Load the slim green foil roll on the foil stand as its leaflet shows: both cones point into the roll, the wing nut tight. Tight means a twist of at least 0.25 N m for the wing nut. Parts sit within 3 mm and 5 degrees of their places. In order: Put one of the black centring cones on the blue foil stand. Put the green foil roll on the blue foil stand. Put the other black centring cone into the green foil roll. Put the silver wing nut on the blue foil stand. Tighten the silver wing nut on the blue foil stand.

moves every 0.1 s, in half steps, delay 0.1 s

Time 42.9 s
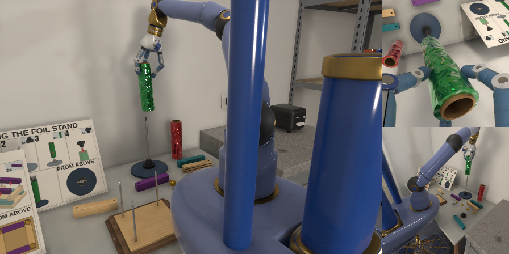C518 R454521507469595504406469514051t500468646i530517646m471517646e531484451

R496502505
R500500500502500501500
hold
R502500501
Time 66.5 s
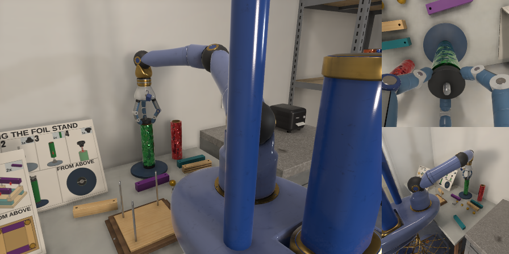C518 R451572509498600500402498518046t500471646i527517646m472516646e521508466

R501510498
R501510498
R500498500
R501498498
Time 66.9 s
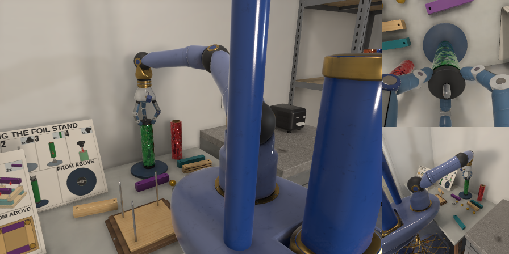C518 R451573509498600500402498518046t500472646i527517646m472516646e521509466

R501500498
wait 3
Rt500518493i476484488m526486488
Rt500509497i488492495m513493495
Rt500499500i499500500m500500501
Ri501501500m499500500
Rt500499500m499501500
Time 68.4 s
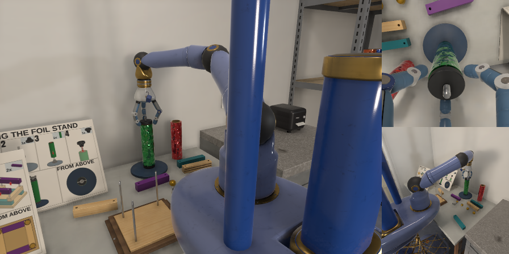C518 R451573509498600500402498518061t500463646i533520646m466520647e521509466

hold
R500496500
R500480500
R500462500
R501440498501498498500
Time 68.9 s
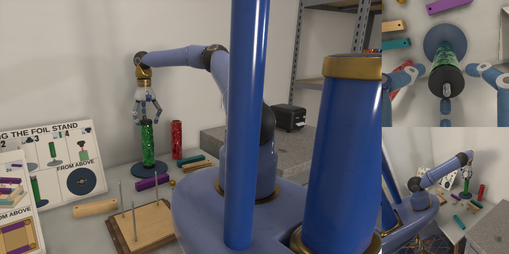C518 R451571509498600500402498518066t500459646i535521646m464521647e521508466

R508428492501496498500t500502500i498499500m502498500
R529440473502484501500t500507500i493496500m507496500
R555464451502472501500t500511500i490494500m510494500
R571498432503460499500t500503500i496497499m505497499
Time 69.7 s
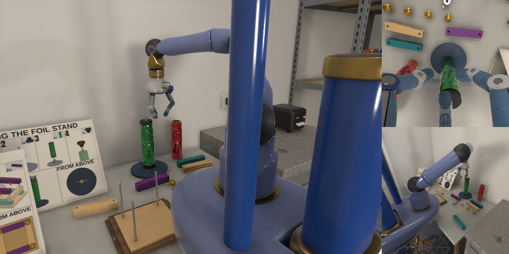C518 R468564492498600505402499479032t500474644i520512644m480511643e544496460

R537608453497448497500t500498502i504502502m496503502
R540602451496450498500i510506505
R540600450496450498500e537548515
R540598450496450498500e535552515
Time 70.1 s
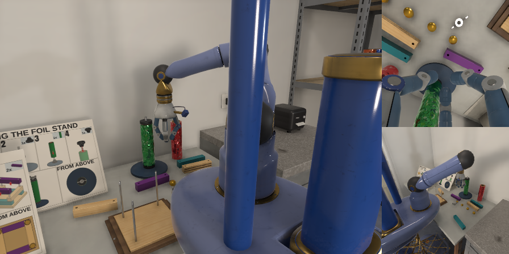C518 R476587482500600503417502444029t500476645i519510644m482511644e552503463

R543594448496450500500
R541586452496454500500t500499500e523524503
R536574459498460499500e506506500
R526556468498470499500e504506502
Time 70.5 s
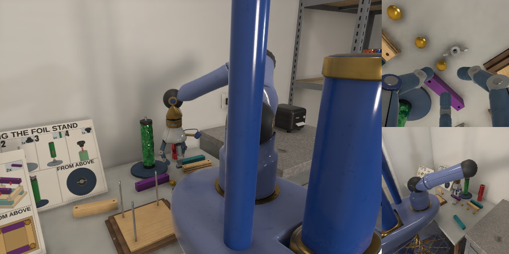C518 R484607472500600501443501418041t500471647i525514647m476514646e559512465

R518538477497480501500
R511520489
R504506495500498500500
hold
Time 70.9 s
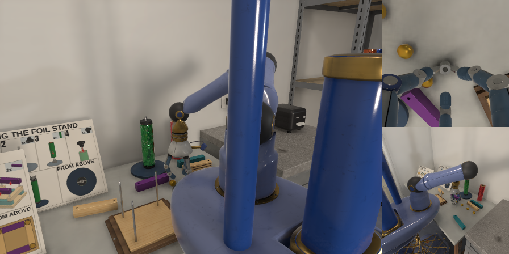C518 R489617467500600500457500410041t500471647i525514647m475514646e560514465

hold
R499512502500486500500
R497528503500472500500e486504507
R497538503500470500500e475500509
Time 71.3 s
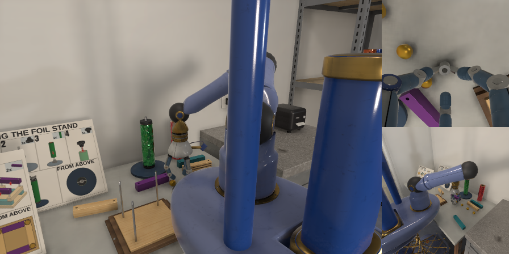C518 R489617467500600500458500409041t500471647i525514647m475514646e559515465

R499538502500474500500e479508509
R501536503500484500500e490518509
R500532500
R499520497
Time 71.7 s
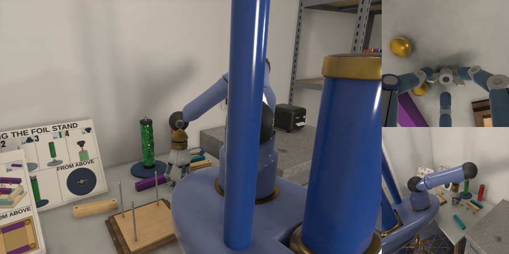C518 R488625467500600500477500403041t500471647i525514647m475514646e555517467

hold
hold
Rt500503500i498499500m502499500
Rt500505500i496498500m504498500
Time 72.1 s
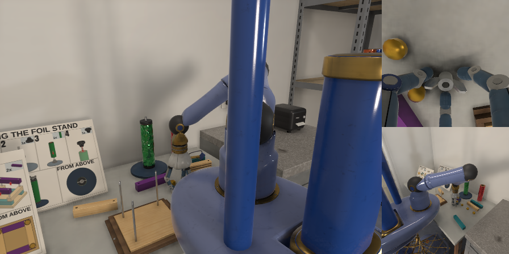C518 R488628467500600500478500402041t500471647i525514647m475514646e555519468

Rt500505500
Rt500505500i496497500m504497500
Rt500505500i496497500m504497500
Rt500505500i496497500m504497500
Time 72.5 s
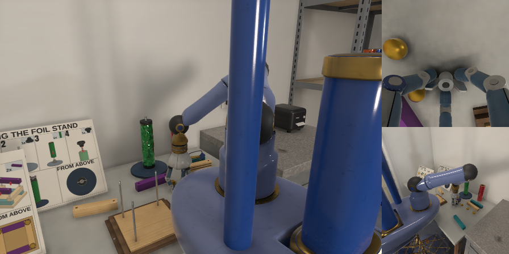C518 R488628467500600500478500402031t500477647i520512647m480512646e555519468

Rt500505500i495498500m504498500
Rt500505500i495498500m504498500
Rt500506500i495498500m504498500
Rt500506500i495497500m500499500
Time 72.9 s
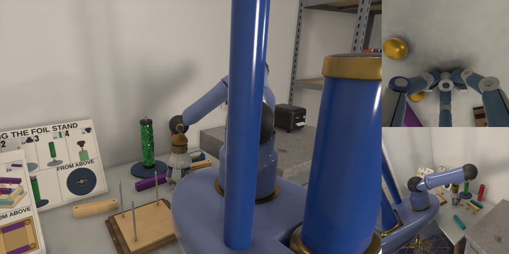C518 R488628467500600500478500402021t500482647i516509647m483510647e555519468

Rt500502499i498499499m502499499
R500500500t500507496i491495495m510494495
Rt500512493i484491490m517490491
Ri485491491m516491492
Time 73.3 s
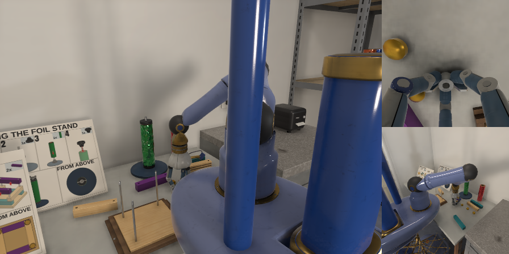C518 R488628467500600500478500402018t500485647i514509647m484509647e555519468

Ri485491491
R500496500i484491491m515491492
R500480500t500512494m516491491
R499460502i483491490
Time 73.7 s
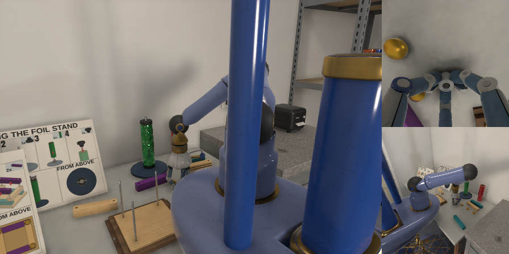C518 R488628467500600500478500402016t500486646i514508647m485508646e555519468

R495442507500498500500
R488432512500496500500
R473420528499494502500t500514493i481489488m519490489
R460410540499490502500t500515492i479488487m520489488
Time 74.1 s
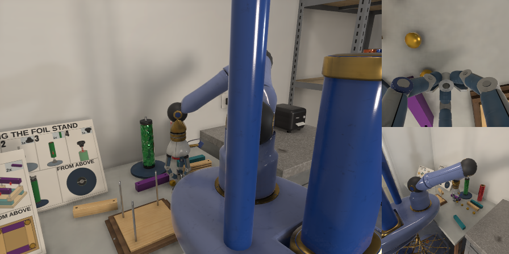C518 R487617469500600501480500402016t500486646i514508647m485508646e556512465

R450402547499486502500
R447398550499486502500i479489487
R448394552498486504500
R446394551498486504500
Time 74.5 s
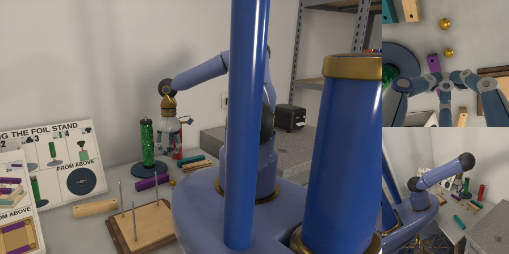C518 R476593479498600500489500401015t500486646i514508646m486508646e553505463

R446396551499486502500
R444396552501486503500
R441400558503486499500
R439406564502484496500
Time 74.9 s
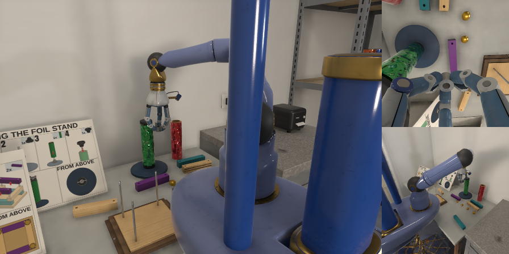C518 R465570490496600499500499400015t500486646i514508646m485508646e545501463

R435426568502484494500
R436446571504486495500
R448472558504488495500
R461492542503490497500
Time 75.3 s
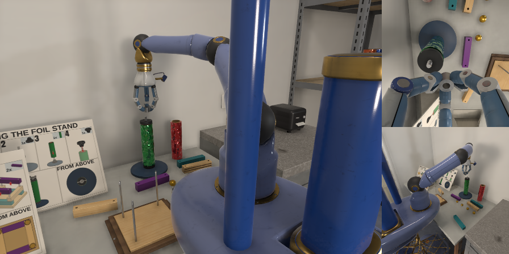C518 R452556504499600498511499401015t500486646i514508646m485508646e525503464

R479500524m520491488
hold
hold
hold
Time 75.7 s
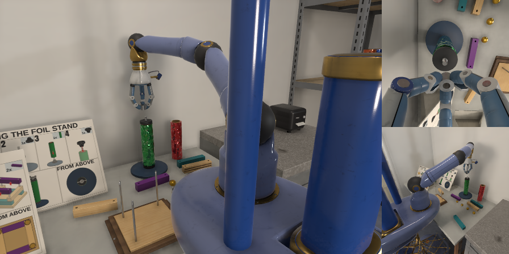C518 R448556508500600499514499401015t500486646i514508646m486508646e515506463

R505514509500500500500
R510528513498500499500
R508534512
R504530506498500499500
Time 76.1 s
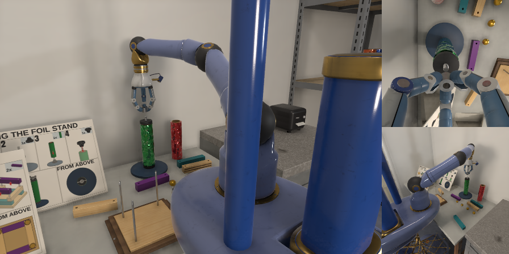C518 R450560510500600499514499401015t500486646i514508646m486508646e515507464

R504516502
R502506501
hold
hold
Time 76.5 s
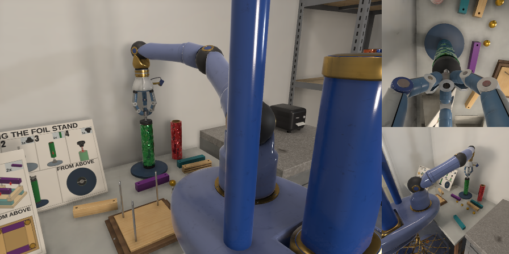C518 R450563510501600498514498401015t500486646i514508646m486508646e516509465

hold
R501504498
R501508498
R500510500
R500510500
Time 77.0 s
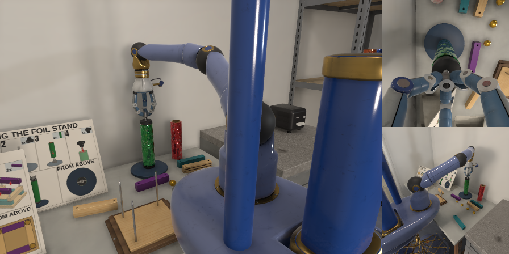C518 R450564510501600498514498401015t500486646i514508646m486509646e516510465

R500510500
R500510500
R500510500
R500510500
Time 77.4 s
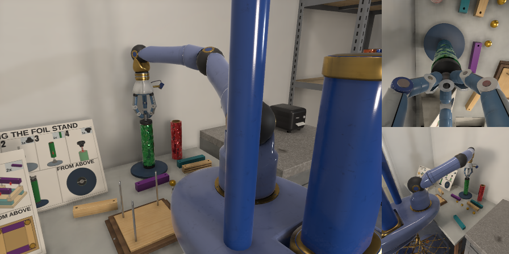C518 R450567510501600498514498401015t500486646i514508646m486509646e517510466

R500506500
R500498500
hold
hold
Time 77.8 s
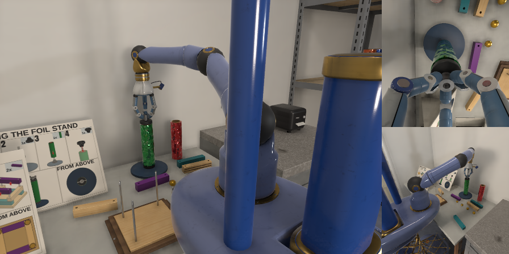C518 R450567510501600498514498401015t500486646i514508646m486509646e517511466

Rt500514493i478490486
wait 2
R500500500500520500500
R500500500500560500500
R502502501500590500500
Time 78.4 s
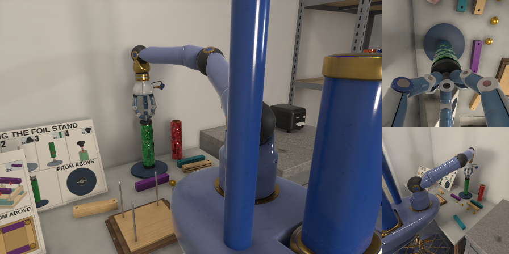C518 R450567510501600498503498400015t500486646i515508646m487509646e517511466

R502502501500602500500
R503502499500604500500
R503502499502604501500
R501502498500604500500
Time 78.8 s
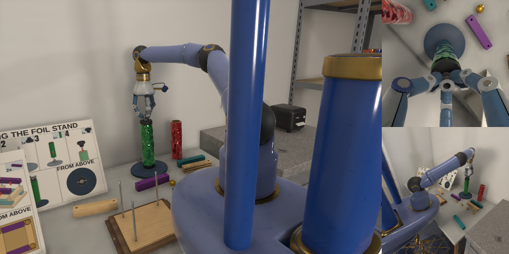C518 R450567510499600498434498425015t500486646i515508646m487509646e518508465

R501502498500602500500i477491487
R501500498500604500500
R501502498500604500500
R501502498500604500500
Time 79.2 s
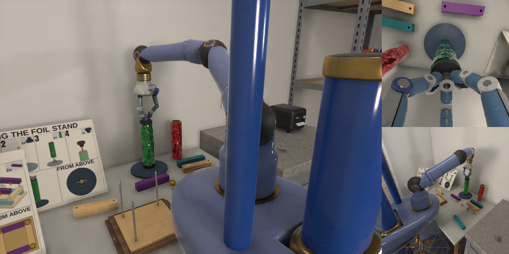C518 R451567510498600499400498492015t500486646i515508646m487509646e519505464

R499500497500604500500i476492487m518489489
R498500499500584500500
R500500500500542500500
R500500500500512500500
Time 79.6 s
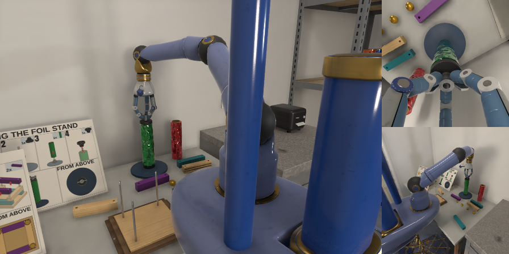C518 R450567509498600501416498554015t500486646i514508646m486509646e518502462

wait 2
Rt500508496i486495493m511494494
Rt500501500i499499500m501499500
Rt500499500i501500500m499500500
R500500500t500499500i501501500m499501500
Rt500498499i501501499m499501499
Rt500498500i501502500m498501500
Rt500490500i506505500m492504500
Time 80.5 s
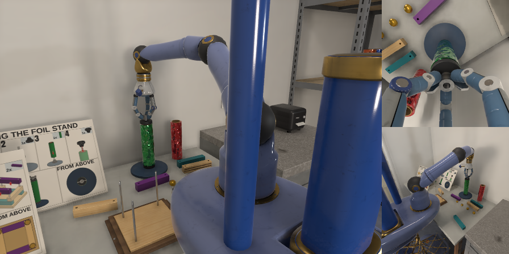C518 R450567509498600500417498556020t500484646i517509647m484510646e518501462

Rt500488500i511507500m490505500
Ri509506500m493503500
Ri504502500
hold
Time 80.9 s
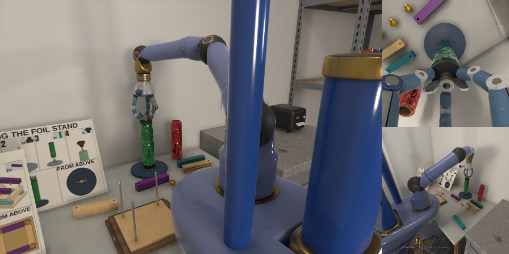C518 R450567509498600501417498556038t500474646i524514646m477514646e518501462

hold
R499498502502500501500t500494500i504503500m494503500
R497492503507500505500t500490500i508505500m491505500
R495486502512500507500
R493482501513500510500
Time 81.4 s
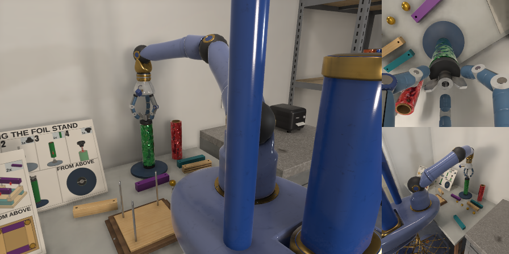C518 R450566510496600504417494556055t500464646i531518647m470517646e519501462

R492482503511500509500
R491484505511500509500
R491488501508500506500
R488492493504498500500
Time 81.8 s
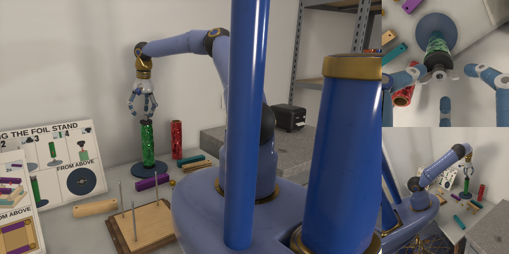C518 R448563511490599512418485555061t500461646i534519647m467519646e523496460

R477498486502496496500
R467502484502494496500
R461500490501492498500
R458500502500492500500
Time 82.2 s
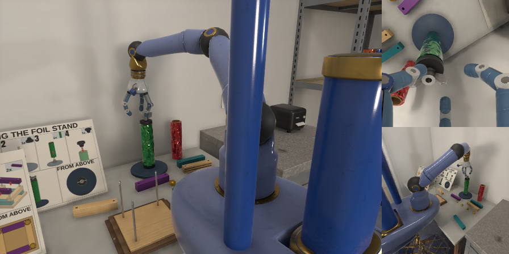C518 R442562508491599514416485551061t500461646i534520647m467519646e519496459

R463500517500492500500
R470500531503492499500
R485500537503492499500
R499500539503492499500
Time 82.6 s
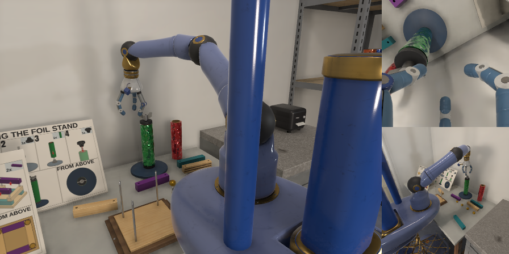C518 R435562512491599513413486546062t500460646i534520647m467519646e510501460

R513500536503492499500
R526500530503492499500t500502500
R537500520500492500500
R543500505500492500500
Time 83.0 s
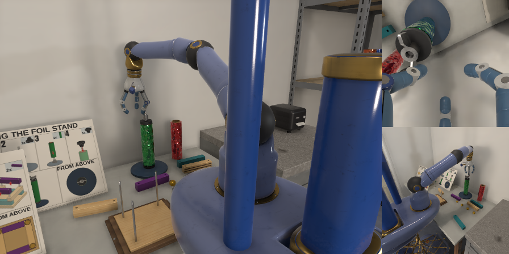C518 R439562519491599514410486541061t500463646i534520647m467519646e508505461

R541502489501492498500t500498501
R535502473501492498500t500497501
R524500462500492500500t500496501
R512500455500492500500t500496501
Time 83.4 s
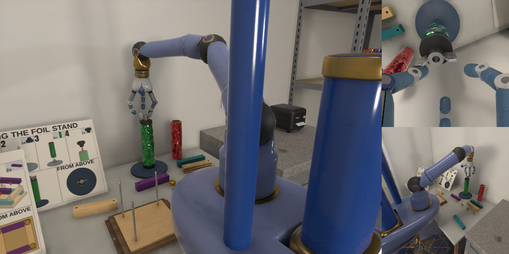C518 R447563516491599514408486536060t500464646i534520647m467519646e518501462

R498500454501492498500t500496501
R483500458499492497500
R468500467498492499500t500498500
R458500481500492500500
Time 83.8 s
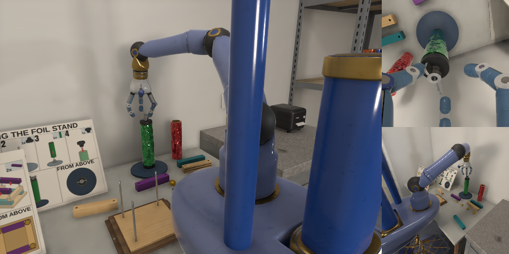C518 R445563507491599514405487530063t500459647i534520647m467519646e522496460

R457500495500492500500
R459500509500492500500t500502499
R467500523501492498500t500504499
R475500533503492499500t500505499
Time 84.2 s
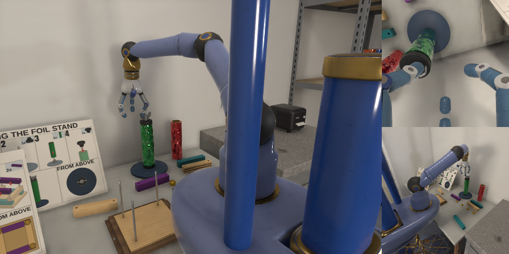C518 R437563507491599513404488524065t500456647i534520647m467519646e515499460

R488500538503492499500t500506499
R507502540502492501500t500506499
R520502534502492501500
R533500525503492499500
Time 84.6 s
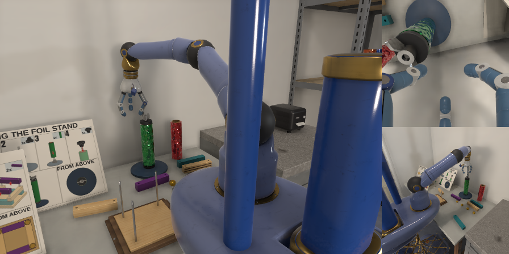C518 R435563514491599513403488519061t500462646i534520647m467519646e509505461

R540500512501492498500
R544500499501492498500t500498501
R542500483501492498500t500496501
R533502468501492498500t500495501e547466491
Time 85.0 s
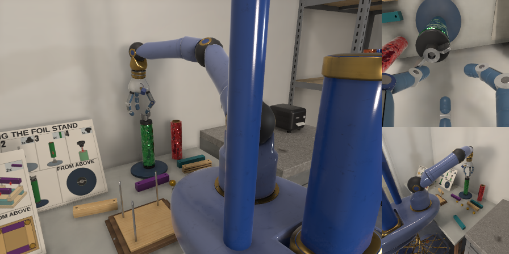C518 R443563516491599514401489512058t500466646i534520647m467519646e515503462

R521502459500492500500t500494501
R506500455498492499500t500495501
R490500455498492499500t500496501
R475500461501492498500
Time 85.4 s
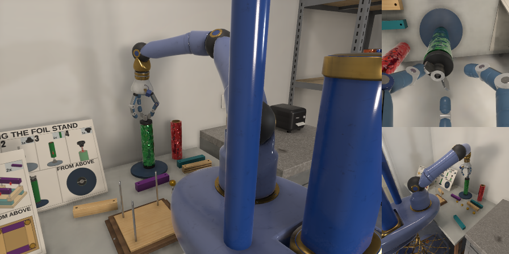C518 R447563508490599514401490506062t500460647i534520647m467519646e524497460

R466500473501492498500
R458500487498492499500
R456500501498492499500t500502500
R462500514501492498500t500504499
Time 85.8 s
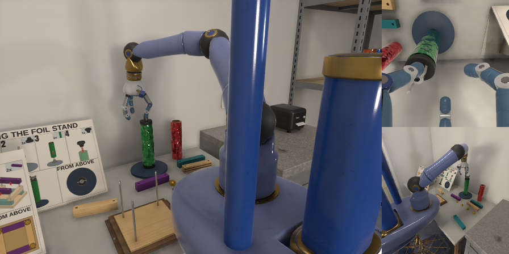C518 R439563503491599513400491500065t500456647i534520647m467519646e519497460

R471500527503492499500t500505499
R483500536502492501500t500506499
R498500540502492501500t500506499
R514500538503492499500
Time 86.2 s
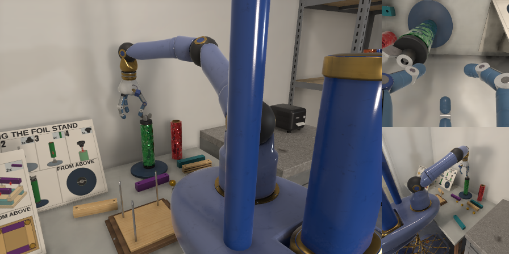C518 R434564509491599513401491494062t500461647i534520647m467519646e511502461

R528500531503492499500
R537500520502492501500
R542502504500492500500t500497501
R543502490501492498500t500496501
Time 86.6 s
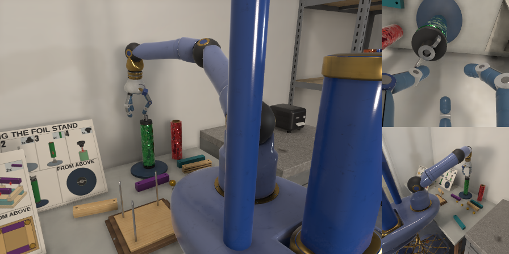C518 R439564514490599514401492489059t500466646i534520647m467519646e514504462

R538502477501492498500t500495501
R529500462500492500500t500494501
R515500454498492499500t500495501
R499500454499492497500t500496501
